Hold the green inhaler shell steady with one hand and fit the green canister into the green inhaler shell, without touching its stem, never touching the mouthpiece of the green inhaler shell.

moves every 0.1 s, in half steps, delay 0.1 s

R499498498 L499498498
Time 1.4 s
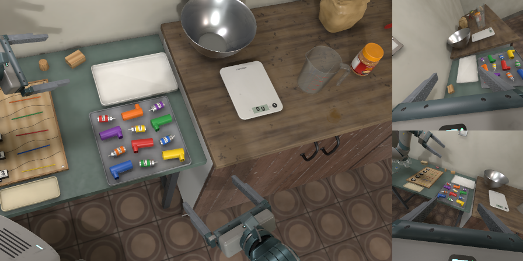C561 R543743335460554574586494551128e602774247 L437749428565548559550531419128e338780381

R499494498 L499494498
R499484498e500486503 L499482498e501486502
R499468498e498470501 L499466498e502470499
R499450496e498454501 L497450497e502452499
R499436496e503440503 L499438496e503442503
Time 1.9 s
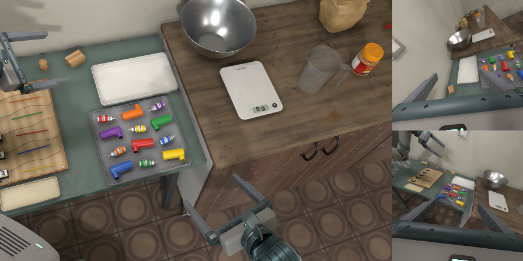C561 R543738335460554574586494551128e602770247 L437744428565548559550531419128e338775381

R497432497e504434505 L499432496e504438507
R499434498e504436505 L499434498e504438507
R499442498e501444502 L499440498e503444503
R499446498e498450501 L499446498e502450499
R499444498e498448501 L499444498e503448500
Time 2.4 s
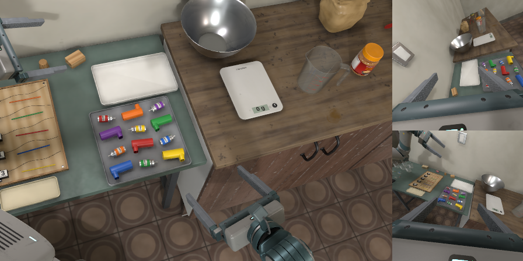C561 R543725335460554574586494551128e603756248 L437731428565548558550531419128e338763382

R499442498e500446503 L499442498e503446500
R500444497e498446501 L499444498e501446502
R500448497e497452500 L499448498e502450499
R500460497e495462497 L499460498e498458491
R499474498 L499474496
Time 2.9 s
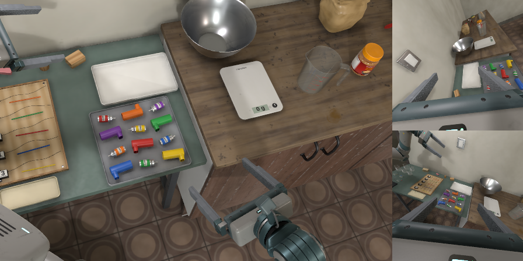C561 R543715335460554574586494551128e603747247 L437721428565548559550531419128e338753382

hold
hold
hold
hold
hold
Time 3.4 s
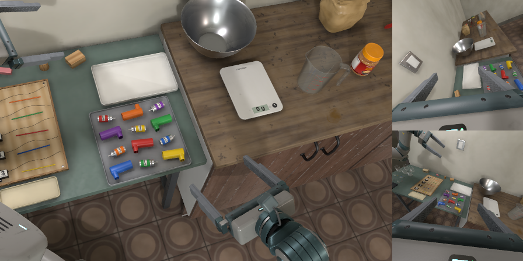C561 R543713335460554574586494551128e602744247 L437719428565548558550531419128e338750381

R495504507499498498483 L510502497
R493512519499494496466 L525510495
R488526542496490493500 L552524493497500500500
R485538563494484490484 L574536492494502500483
R479552581493480485500 L599546490492502499500
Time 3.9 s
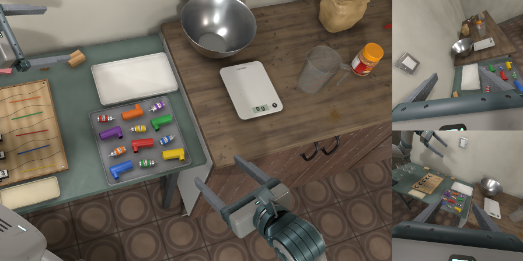C561 R541717341458557570582492556078e602745253 L444722427565549558549530418111e344753384

R475562592491476484483 L613556488492502499484
R472570597492474481500 L621562485492502499500
R469574597490472479483 L622566483492502499483
R465578595489470478500 L619570483492502499500
R461582590489468478500 L619574483492504499484
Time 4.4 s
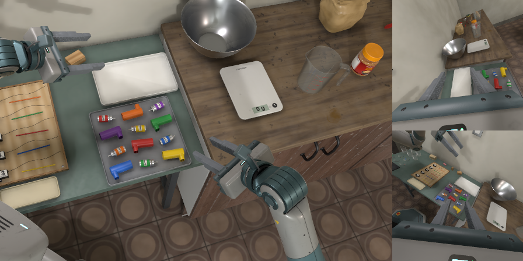C561 R535732362453568557568487572044e597749276 L470736425566553553548525416078e367762388

R460586586488468476500 L615578484490504501500
R459588579488468476500e450518599 L613582485490504501483
R460584568489470478500 L609586487489502499500
R463576555490474479500 L603594486489502499500
R471558540494480484500 L598600486489502499500
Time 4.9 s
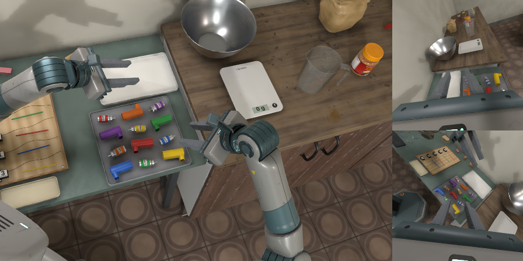C561 R528748377454579540549485586044e589752293 L492752423567557548547518413045e383770386

R481540527495486488500 L591606486489504499500
R489522512498492494500 L582612488486504499500
L572618492486504499500e538548452
R497500500 L557626493486504499500
R497498500502500499500 L544630497486504499500
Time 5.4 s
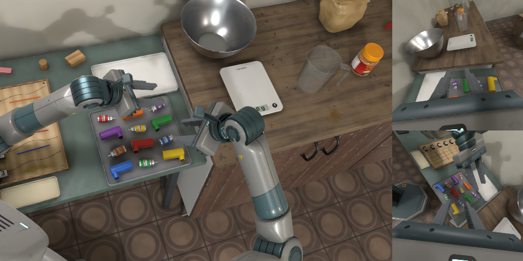C561 R525756382456583534540484590044e585752300 L512779421568561540544509411045e396782376

L528624500486502499500
L516612500487502498500
L506586500490502498500
L500560500494502500500
L497530500
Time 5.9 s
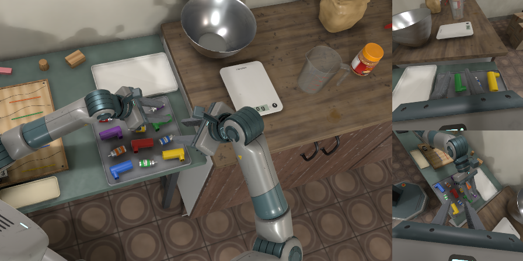C561 R525756382456583535540484590044e585752300 L517801421570564533542501409045e396788369

hold
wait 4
R497496497
L496496498
hold
hold
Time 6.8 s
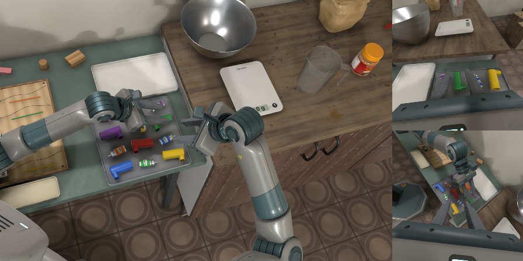C561 R525755382456583535540484590044e585752300 L516803421569564533542501409045e395789369

L499496498
hold
hold
L501508502
R496498498 L505520506
L512540511
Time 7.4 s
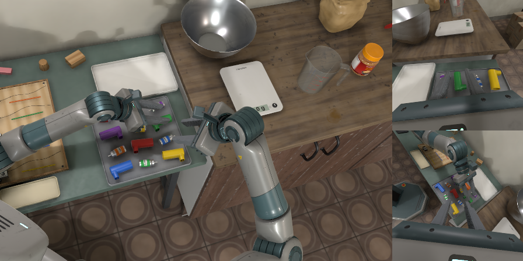C561 R525755382456583535540484590044e585752300 L517804422569564533542501409045e396789368

L516554516
L516556516
L513550512
L511534507
L507522502
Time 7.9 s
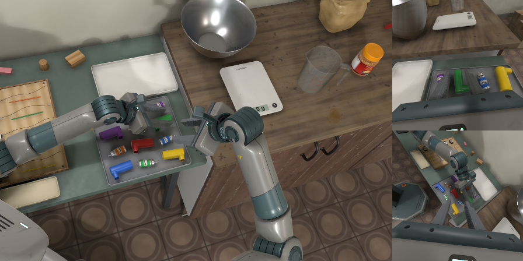C561 R525755382456583535540484590044e585752300 L520814425569564533542501409045e398790367

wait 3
R499498498
hold
hold
L497498500500500500460
L497498500500500500460
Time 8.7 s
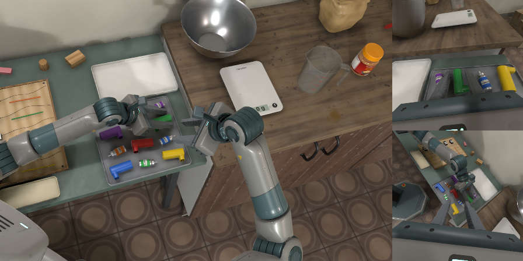C561 R525755382456583535540484590044e585752300 L520816425569564533542501409045e399790366

L497498500500500500461
hold
L497492497
L497484497
L495466497
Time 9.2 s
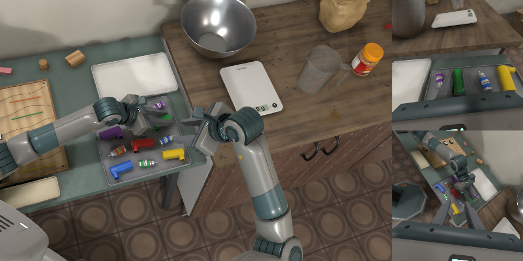C561 R525755382456583535540484590044e585752300 L520815425569564533542501409027e399790366

L492446496499500498500
L486422496496496498500
L479402494492494496500
R495504497499498498500 L471388493489488493500
R489512496497494497500 L461380494485484492500
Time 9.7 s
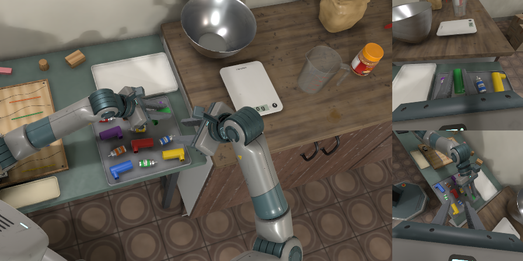C561 R525755382456583535540484590044e585752300 L518802425569564533545498410027e398788369

R479530497496488493500 L454376495481478490500
R469550497494482487500 L449374496477476488500
R458574496490476482500e488494526 L446374495476474487500
R449592496488470479500e482494534 L445372494476474487500
R442600494488466476497 L448376494477476488500
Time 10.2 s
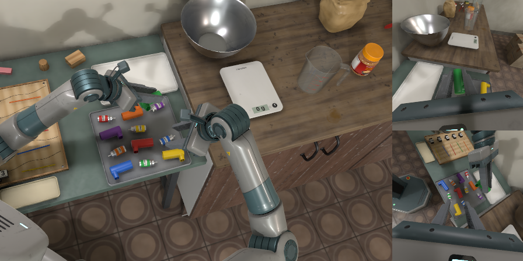C561 R519765381459588526528485595044e583753303 L508775424569563535558481421027e397784374

R440606493487464475500 L454388495480478488500
R440606493487462475500e456506553 L461408497484482490500
R441606495485462473500 L471432496486486493500
R444600495487464475500 L482456497492490496500
R449592496489468478500e454498552
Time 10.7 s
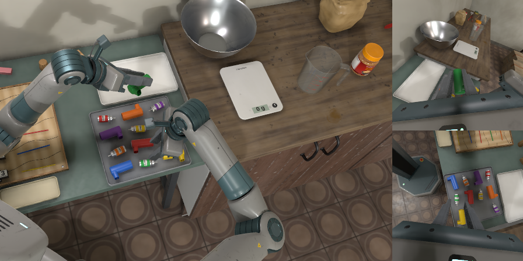C561 R506791381474596505496494600041e573754315 L499755423569563536566466433027e401777381

R459574495492474481500e466488544
R473552496494482487500e476486533
R483530496496488493500
R492514496
R496504498
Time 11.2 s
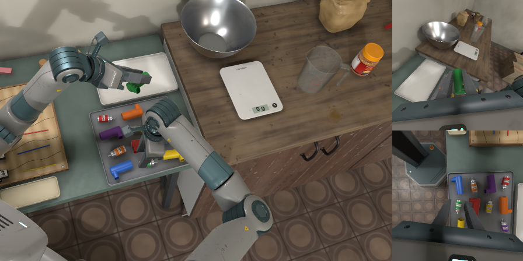C561 R500802380483598497482500598041e568753321 L499754423569563537567466434027e401776381

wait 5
L500498497
hold
hold
R497510500
R496526501
R491548505
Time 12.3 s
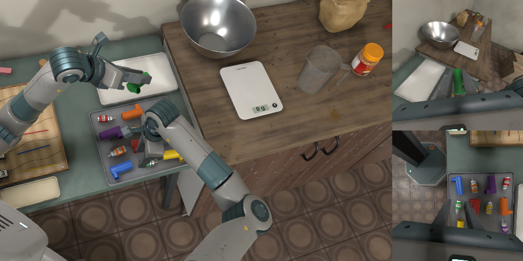C561 R499803380483598497482500598041e567754321 L499754423569563537567466434027e401777381

R490562506
R491566505 L500498497
R491558502
R496542501502502499500
R496526498
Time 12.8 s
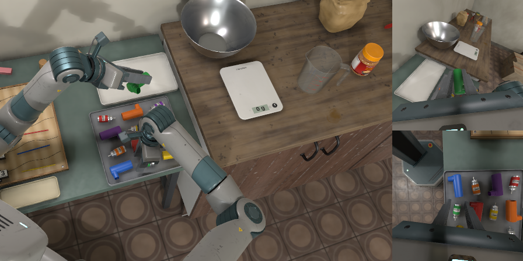C561 R498815382483598497482500598041e564758320 L499754423569563537567466434027e401777381

R499512498
hold
hold
hold
R499498498500500500460
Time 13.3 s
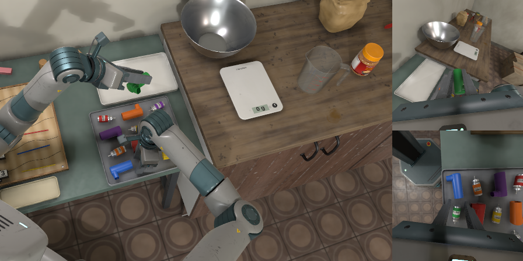C561 R497818382483599497483500599041e564760319 L499754423569563537567466434027e401777381

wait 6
R500498497
hold
R502498496
hold
hold
hold
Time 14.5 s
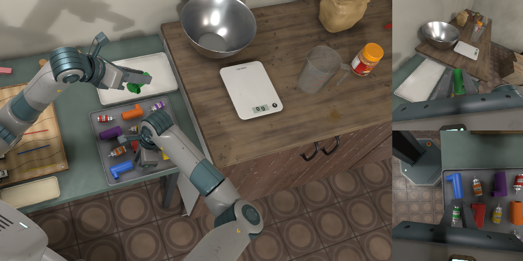C561 R497818382483599497483500599021e564760319 L499754423569563537567466434027e401777381

R499488498
R500476500
R502456499
R502440499498502501500
R503428497498506504500
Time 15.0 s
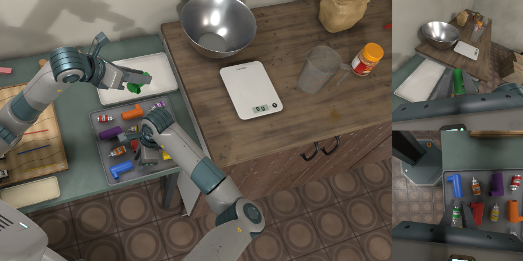C561 R498814382483599497483500599021e564758320 L499754423569563537567466434027e401777381

R504424499495512507500
R507430499493522511500
R507440502492530515500
R508450504490536519500e511502488
R510456505488538520500
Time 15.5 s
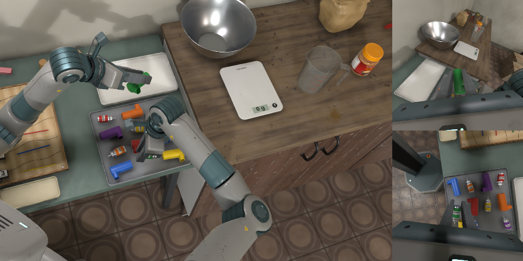C561 R499799382474597496500504600021e568753320 L499754423569563537567466434027e401777381

R508460506488540523500
R509460508488540523500
R510460512490540522500
R510460515488540520500
R510462518488540520500
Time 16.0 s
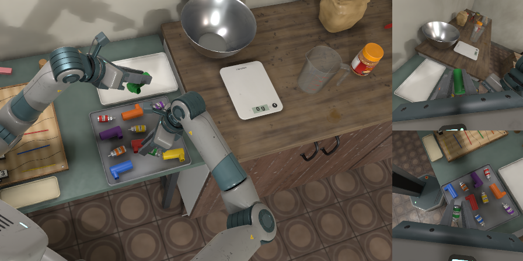C561 R501790385458591498527515595021e571754316 L499754423569563537567466434027e401777381

R511464519487542522500
R511464522488542523500
R512464524490542522500
R512464527490540522500
R512462529490540522500
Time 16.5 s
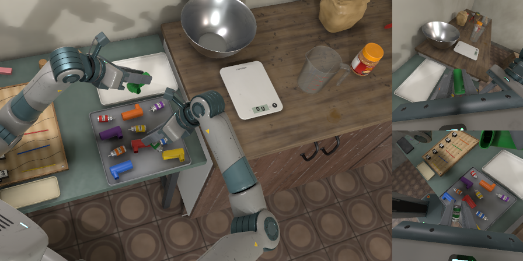C561 R504783390444583505551529581021e573755313 L499754423569563537567466434027e401777381

R511464532490540522500
R513466534488542520500
R514466535488542520500
R515468537488542523500
R516468541490540522500
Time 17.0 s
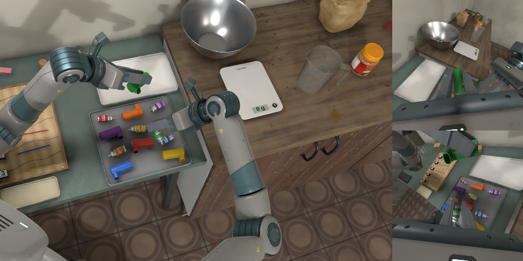C561 R507776398435574517567545559021e575756311 L499754423569563537567466434027e401777381

R516468544490540522500
R516468547490542522500e491510502
R516470547488542520500
R517470551490542522500
R517470551490542522500
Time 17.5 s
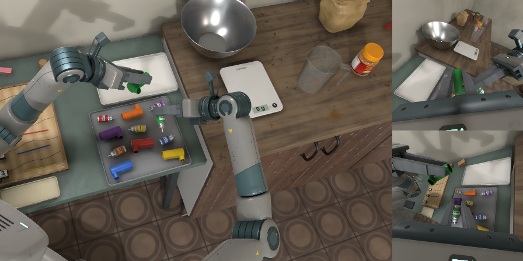C561 R510770407431566529572559536021e574758310 L499754423569563537567466434027e401776381

R518472553490542522500
R520472554488542520500
R521474559488540520500
R520474561490540522500
R520474564490542522500
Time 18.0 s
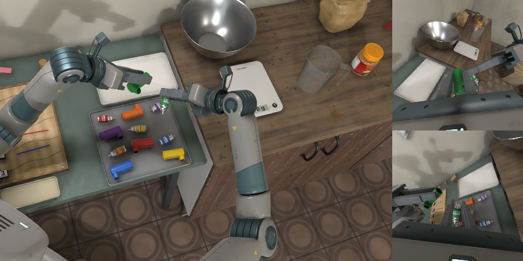C561 R514765419432559544568572508021e573759311 L499754423569563537567466434027e401777381

R522476563490542522500
R523476564488542520500
R523478567488542520500
R522478570490542522500
R522478570490542522500
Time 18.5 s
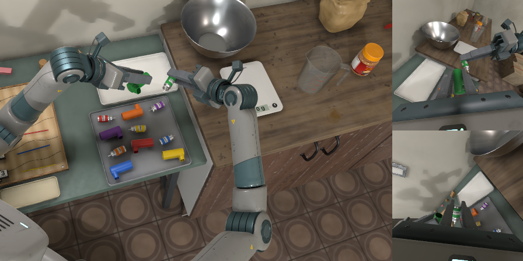C561 R520760435440553560552583480021e569758316 L499754423569563537567466434027e401777381

R518480561490538519500e470498530
R511482551491536518500
R494484526493528514500
R479488502495522510500
R465490477
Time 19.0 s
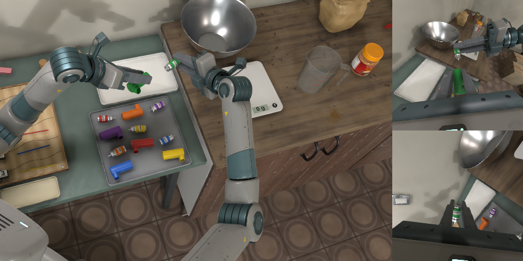C561 R521757445450550570535586464021e564758320 L499754423569563537567466434027e401777381

R456492464500506503500
R462496464
R470498470
hold
R492498491
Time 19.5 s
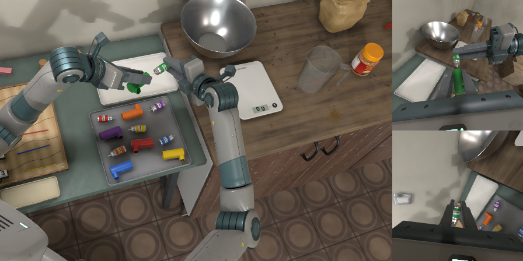C561 R514756439451550572533587463021e564762317 L499754423569563537567466434027e401777381

hold
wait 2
R494494492
R488494489
R479492481500498500500
R471492475
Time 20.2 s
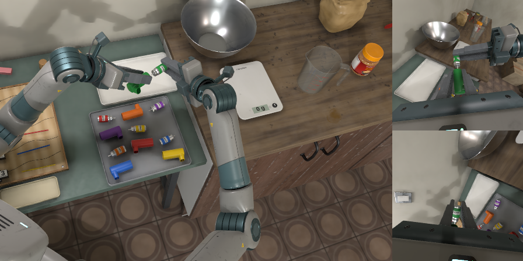C561 R512756437451550571533587463021e564763317 L499754423569563537567466434027e401777381

R467494470
R464494467
R466496466
R467496467
R470498470
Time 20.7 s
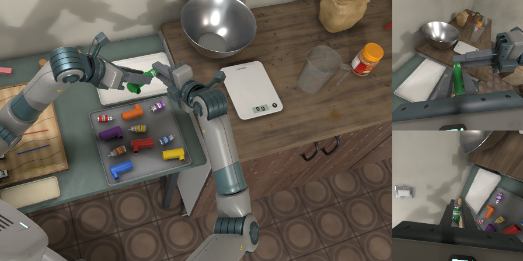C561 R505755431451550571533587463021e563766315 L499754423569563537567466434027e401777381

R475498474
R478496477
R478496477
R476496478
R477498482
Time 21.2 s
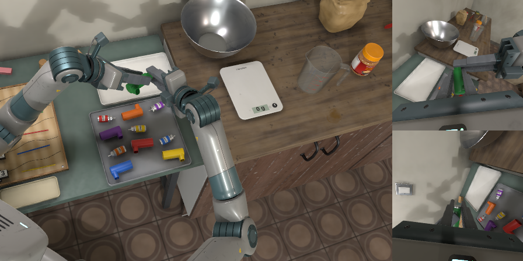C561 R502755428452550572533587463021e563767313 L499754422569563536566465434027e401776381

R481498484
hold
R484498487
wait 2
R488498492
R490498495
R496498498
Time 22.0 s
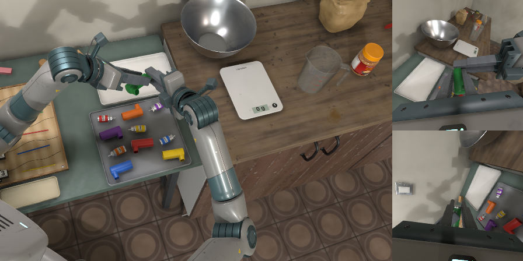C561 R502755427452550572533587462021e563768313 L498754422568564536567466434027e401776381

R500498503
R504498505
R504498505
R504498502
R503496500
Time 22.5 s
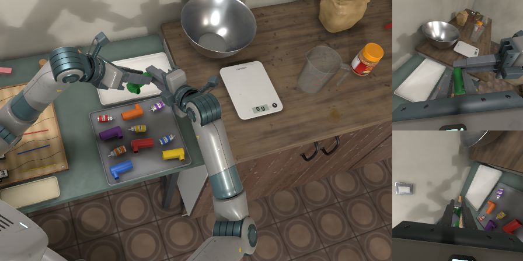C561 R503755428450550571533587463021e563767314 L499754423569563537567466434027e401777381

hold
hold
R502498499500500500517
hold
hold
